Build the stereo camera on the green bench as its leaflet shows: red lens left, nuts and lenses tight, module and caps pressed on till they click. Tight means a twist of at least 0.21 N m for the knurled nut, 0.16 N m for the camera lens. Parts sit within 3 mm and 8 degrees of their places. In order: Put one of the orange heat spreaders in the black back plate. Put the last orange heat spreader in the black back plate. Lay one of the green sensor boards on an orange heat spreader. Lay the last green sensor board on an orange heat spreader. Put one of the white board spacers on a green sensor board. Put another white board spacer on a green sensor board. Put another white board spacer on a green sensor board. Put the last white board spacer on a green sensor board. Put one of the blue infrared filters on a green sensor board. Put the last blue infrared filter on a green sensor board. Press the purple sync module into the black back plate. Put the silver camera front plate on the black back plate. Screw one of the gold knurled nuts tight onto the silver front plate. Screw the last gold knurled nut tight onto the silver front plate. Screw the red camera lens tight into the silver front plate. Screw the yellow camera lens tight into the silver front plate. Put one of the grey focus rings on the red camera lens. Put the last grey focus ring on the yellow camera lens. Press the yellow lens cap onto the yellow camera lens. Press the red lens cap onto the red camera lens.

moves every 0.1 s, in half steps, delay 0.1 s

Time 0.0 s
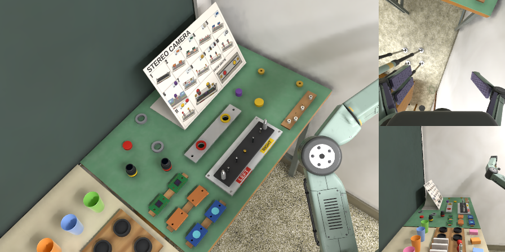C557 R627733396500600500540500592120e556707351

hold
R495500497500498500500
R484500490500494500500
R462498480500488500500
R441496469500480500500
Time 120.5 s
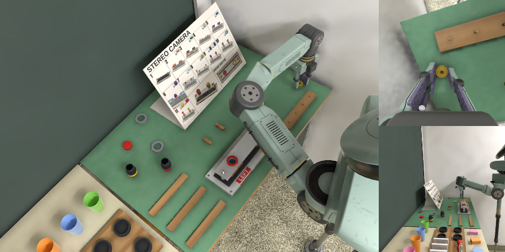C557 R578793479500600500418500443026e517727412

hold
hold
R500500500500500500490
hold
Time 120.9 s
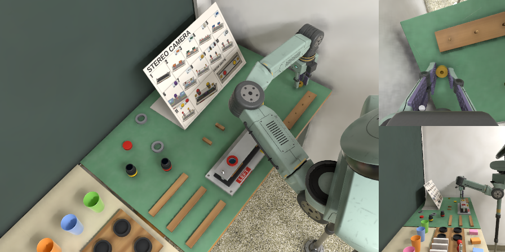C557 R578793479500600500418500443025e517727412

hold
hold
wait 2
R500486500
R499472498500496500500
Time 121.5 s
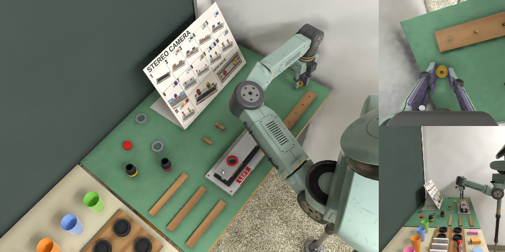C557 R578793479500600500418500443025e517727412

R492458491500486500500
R483452480500476500500
R474452467500468500500e471492475
R466454458498466501500e461498467
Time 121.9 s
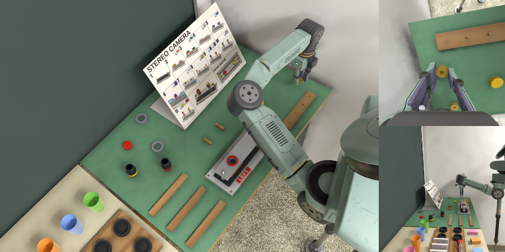C557 R575783476500600501426501433025e515722409

R461458452498464501500e459486459
R461462449497464500500e458490457
R459466449497464500500e456502458
R454470447497462500500e458496451
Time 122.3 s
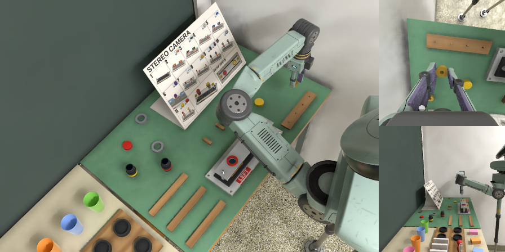C557 R567774465500600500447500415025e506720400

R456470446498462501500e463482445
R458470444500464500500
R459470446499466498500
R457470447497464500500e467496446
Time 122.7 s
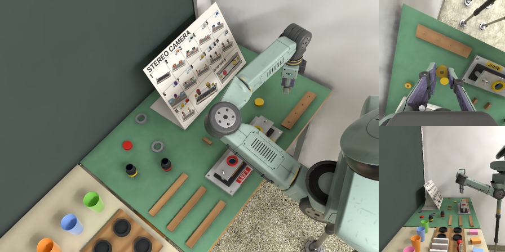C557 R557767453500600501473501404025e497717388

R457470447498462501500e467510452
R457472447498464501500e472500445
R456474446497464500500e477488436
R456476446497464500500e478486432
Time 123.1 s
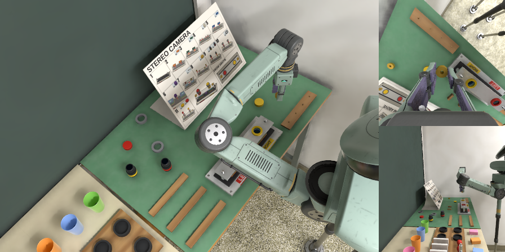C557 R548761441500600501500501400025e490717376

R456482446499466498500
R459488449500466500500
R466504458498472501500
R477518470498478501500
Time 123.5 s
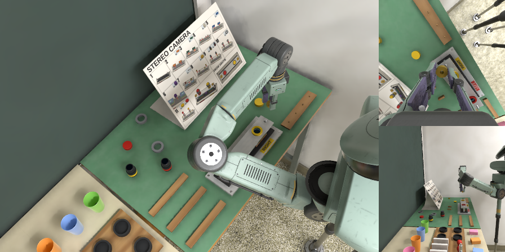C557 R539758430500600501526501403025e486714360

R490520485499486498500
R496516495499494498500
R498510501498498501500
R501506502
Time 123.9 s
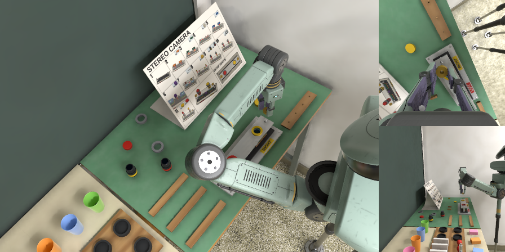C557 R537762427500600500534500406025e484715354

R500502500
hold
hold
hold
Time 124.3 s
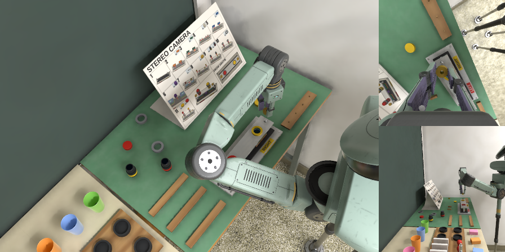C557 R537762427500600500534500406025e485715354

hold
R500512500
R500526500
R500536500e491520502
R500540500e490524503
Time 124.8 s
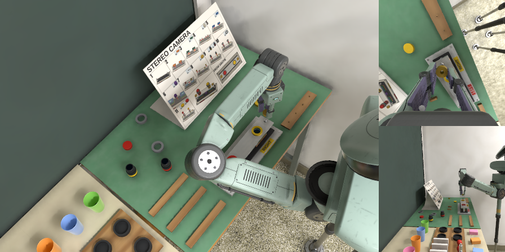C557 R537766427500600500534500406025e484716355

R500534500
R502524499
R500518500
R500516500
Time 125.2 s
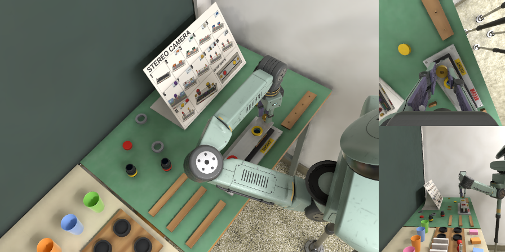C557 R537773427500600500534500406025e483719355

R500512500
R500508500502500499500
hold
R501502502
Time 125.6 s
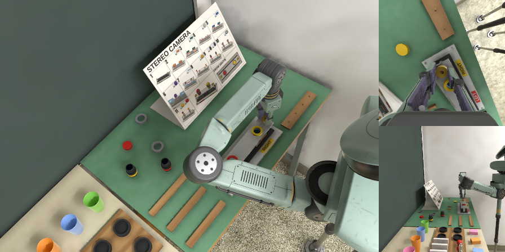C557 R536775427500600500534500406025e482720355

hold
hold
R501502502500548500500
R500502500500594500500
R500502500500610500500e486554517
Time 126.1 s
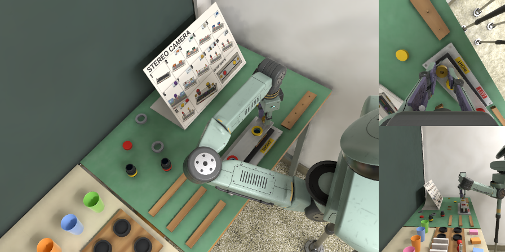C557 R536775427500600500511500401025e482722356

R500502500500614500500e490544516
R500502500500616500500e497516505
R502502499500614500500e498506501
R502502499500614500500e499502498
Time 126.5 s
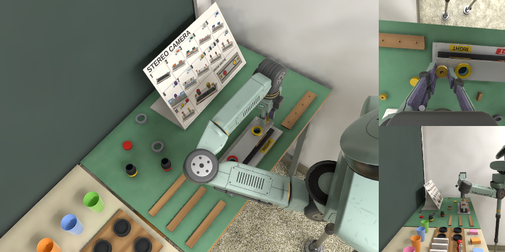C557 R537775427500600500425500434025e480730358

R502502499500614500500e499502498
R500502497500610500500e499504498
R499502498500614500500e500494494
R499502498500612500500e500498497
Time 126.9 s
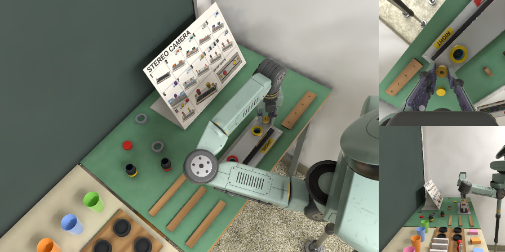C557 R537775427500600500400500503025e480730358

R499502498500614500500e501502502
R499502498500614500500e499504498
R499502498500612500500e500498497
R499502498498612501500e498502501
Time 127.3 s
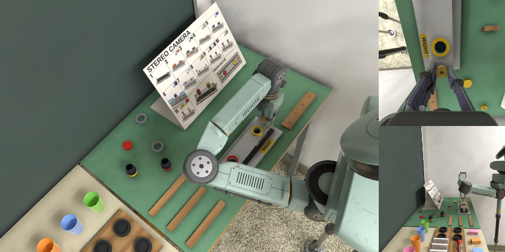C557 R537775427500600500437500578025e480730358

R499502498498612501500e500498500
R499502498500610500500e500504500
R497502500500612500500e500502500
R497502500500614500500e500500500
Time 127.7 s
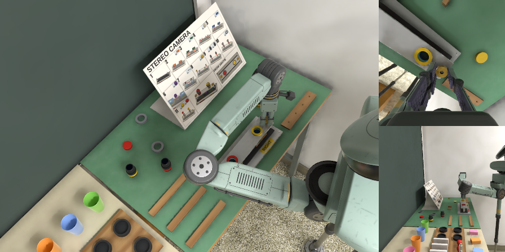C557 R537775427501600500516500599025e480730358

R497502500501614502500e501500502
R497502500501612502500e500506503
R498502501500612500500e500500500
R498502501500612500500e500500500
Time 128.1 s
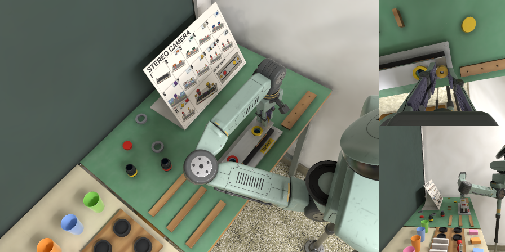C557 R537775427500600500586500552025e480730358

R498502501501608502500e500500500
R498502501501588502500e500494497
R498502501500562500500
R498502501500530500500
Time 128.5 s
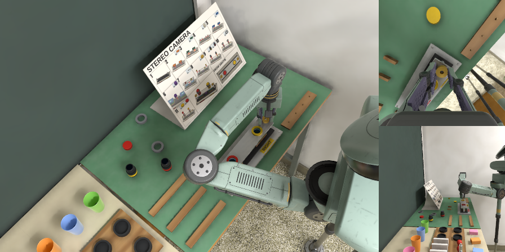C557 R537775427500600500598500483025e480730358

hold
hold
R498502501500500500514
R498502501500500500510
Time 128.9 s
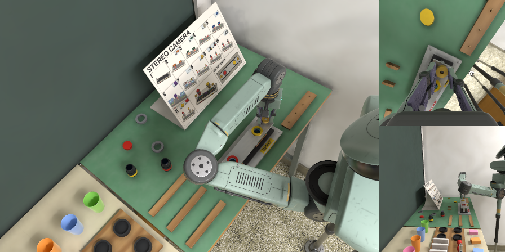C557 R537775427500600500597500474026e480731358

hold
hold
R502500499500492500500
R500500500500452500500
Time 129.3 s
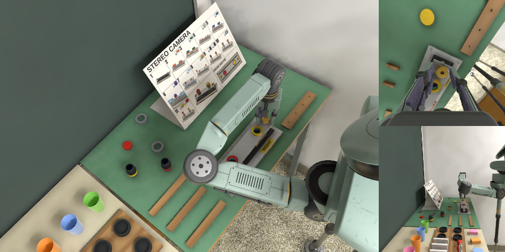C557 R536776427500600500597500475035e480731358

R500500500500410500500e510456484
R500498500500390500500
R500498500500388500500
R500500500500388500500e506480492
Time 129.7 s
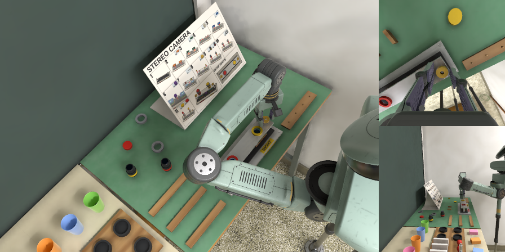C557 R536775427500600500592500540035e481723356

R500500500500386500500e500494494
R500500500500388500500e499502498
R499498498500390500500e497506500
R500500500500386500500e499500498
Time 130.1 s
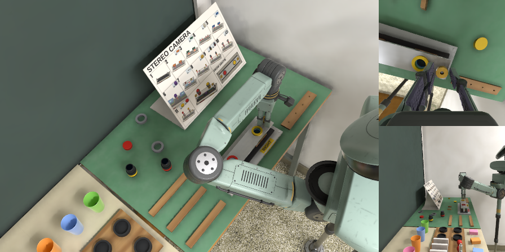C557 R536775427500600500530500595035e482720355

R500500500500388500500e498504501
R502500499500386500500e500502500
R500500500500386500500e500502500
R500500500500388500500e499502498
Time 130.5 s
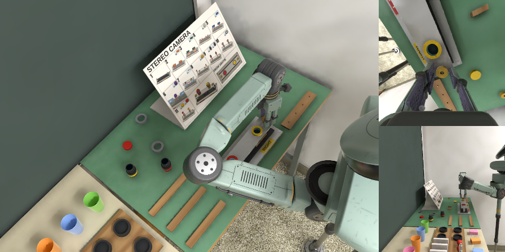C557 R537775427500600500448500585035e482720355

R500500500500386500500e500500500
R500500500500386500500e503496500
R500498500500386500500e503494500
R500498500500388500500e500502503
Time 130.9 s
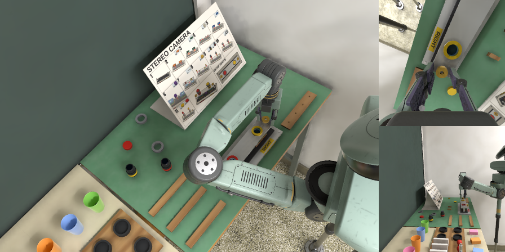C557 R537775427500600500401500517035e482720354

R500500500500386500500e503498503
R500502500500386500500e501504504
R500500500500388500500e501500502
R501498502500388500500e500498500
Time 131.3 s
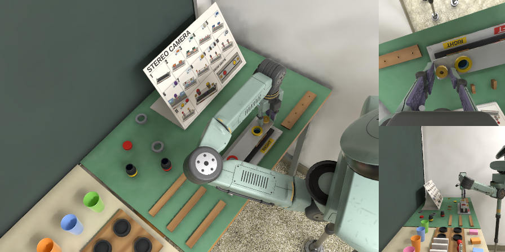C557 R537775427500600500423500436035e482720355

R500498500500388500500e500502503
R500500500500386500500e500498500
R500500500500392500500e502494499
R500500500500414500500e498504501
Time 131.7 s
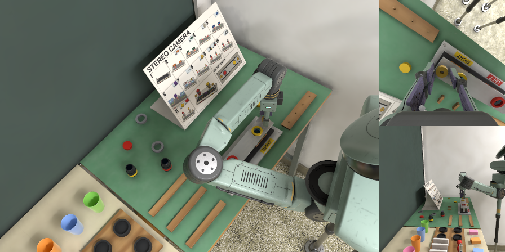C557 R537775427500600500497500400035e482720355

R500500500500440500481
R500500500500470500500
R500500500500490500500
hold
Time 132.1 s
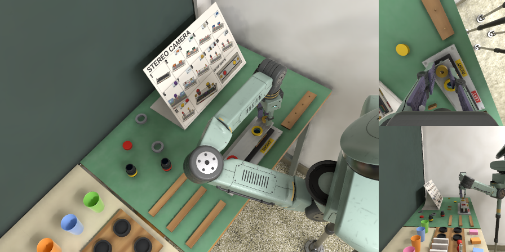C557 R537775427500600500535500406028e483719354

hold
hold
hold
hold
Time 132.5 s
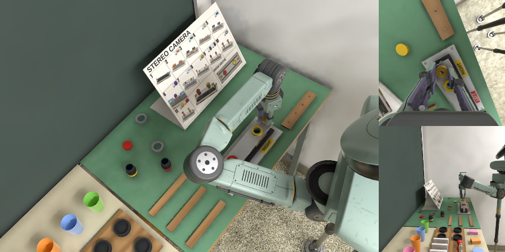C557 R537775427500600500535500406026e483719354

R498500501500508500500
R498500501500548500500
R498500501500590500500e487546516
R498500501500610500500
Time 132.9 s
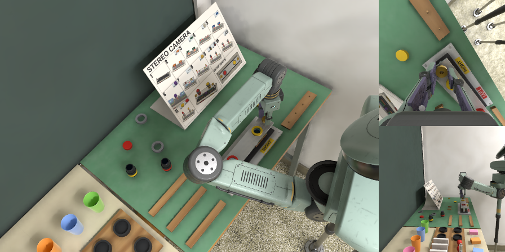C557 R537775427500600500512500401025e482720355

R500500500500614500500
R500500500500614500500e495518507
R500500500500616500500
R500500500500614500500e500500500
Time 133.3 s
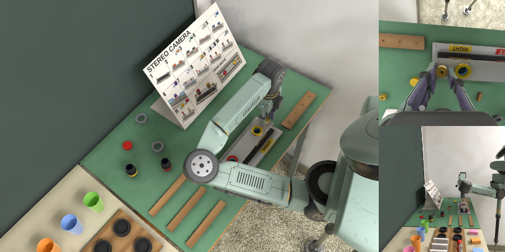C557 R537775427500600500433500426025e480729358

R500500500500614500500
R500500500500614500500e500496497
R500500500500614500500
R500500500500614500500e500496497
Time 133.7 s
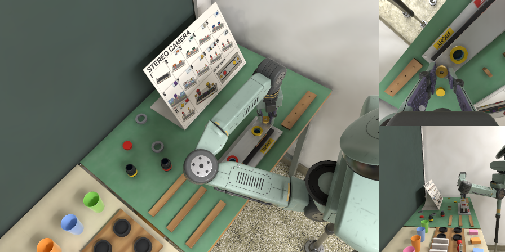C557 R536775427500600500400500503025e480730358

R500500500500612500500e500500500
R500500500500612500500e500496497
R500500500500612500500e500496497
R499500498500612500500e502492496
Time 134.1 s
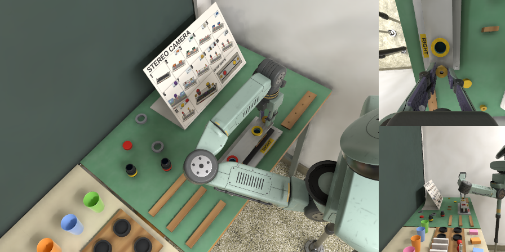C557 R536775427500600500436500577025e480730358

R499500498500614500500e500502500
R499500498500614500500e500502500
R499500498498612501500e500502503
R499500498498614501500e500498500
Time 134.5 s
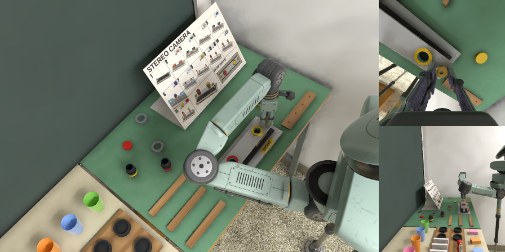C557 R537775427500600500516500599025e480730358

R499500498500616500500e500502500
R499500498500616500500e501500502
R499500498498610501500e500502503
R499500498500612500500e500500500
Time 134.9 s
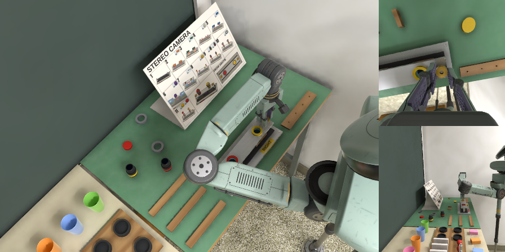C557 R537775427500600500586500552025e480730358

R499500498500608500500
R499500498501588502500
R497500500501560502500
R497500500498532501500
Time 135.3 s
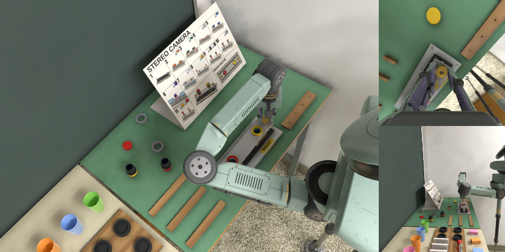C557 R537775427501600500599499483025e479733359

hold
hold
R497500500501500502514
R497500500501500502510
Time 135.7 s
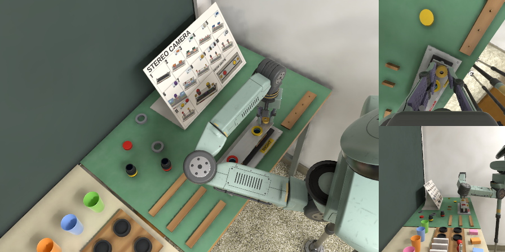C557 R537775427500600500597500474025e479735360

hold
hold
R500500500500490500500
R500500500500452500500e504472489
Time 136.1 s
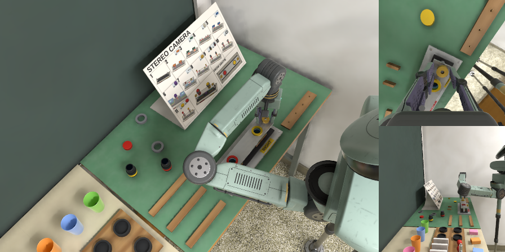C557 R536775427500600500597500475035e479735360

R500500500500410500500
R502500499500390500500
R500500500500390500500
R500500500500388500500
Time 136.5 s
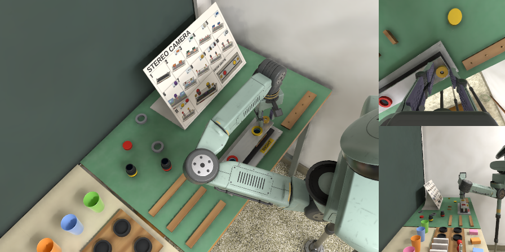C557 R536776427499600500592500540035e480727357

R500498500502386499500
R499498498502388499500e505484490
R499500498500390500500e497508500
R500502500500390500500e500500500
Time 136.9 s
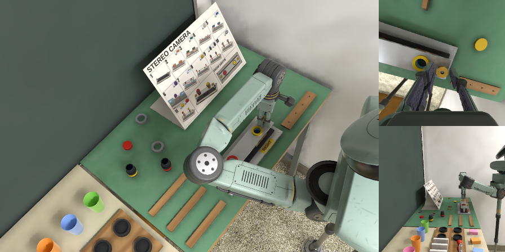C557 R536775426500600500529500596035e482719354

R500500500500388500500e498504501
R502498499500388500500e500500500
R500500500500388500500e498504501
R500500500500390500500e498504501
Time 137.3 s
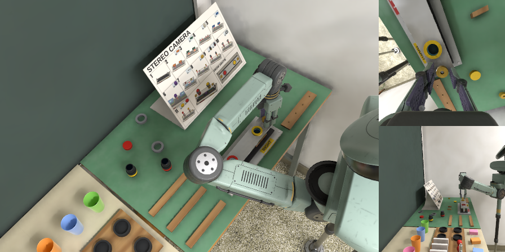C557 R536775426500600500448500585035e482720354

R501500502502386499500e500500500
R500500500500386500500e498504501
R500500500500386500500e500496497
R500500500500386500500e500500500
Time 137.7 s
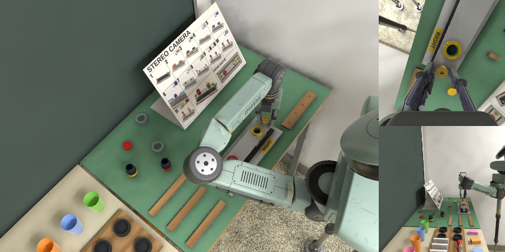C557 R537775427500600500401500516035e482721355

R500500500500388500500e498504501
R501500502500388500500e500502503
R500500500500388500500e503494500
R500500500500388500500e502496499
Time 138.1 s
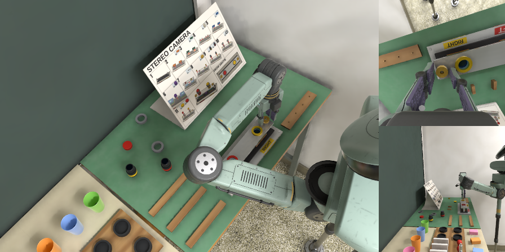C557 R537775427500600500423500436035e482720355

R500500500500388500500e500500500
R500500500500390500500e500500500
R500500500500392500500e497508503
R500500500500412500500e498504501
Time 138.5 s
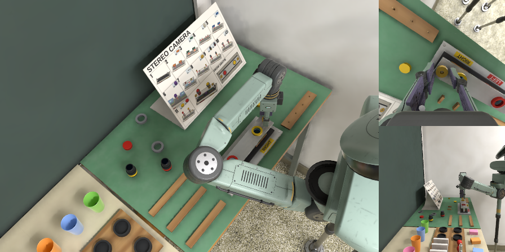C557 R537775427500600500497500400035e482720355

R500500500500438500481
R500500500500470500500
R500500500500492500500
hold
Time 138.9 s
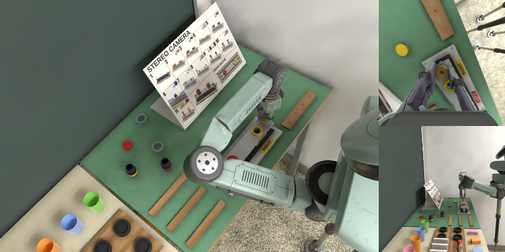C557 R537775427500600500535500406026e483719354

hold
hold
hold
hold
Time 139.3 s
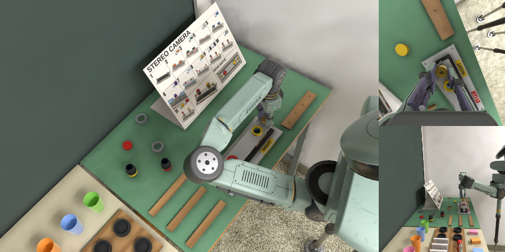C557 R537775427500600500535500406025e483719354

R498500501500508500500
R498500501500548500500
R498500501500590500500e486546515
R498500501500610500500
